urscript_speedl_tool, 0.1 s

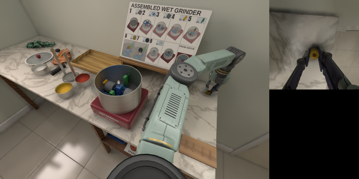R 471 542 504, 0 100 0, 92 0 -40, 24. Base. Camera 1348, 0 73 69, 100 0 0

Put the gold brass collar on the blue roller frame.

speedl(in_tool([-0.001, -0.004, -0.032, 0.00, 0.00, 0.00]), a=5)
rq_move(254)
set_base([0.000, 0.000, 0.00])
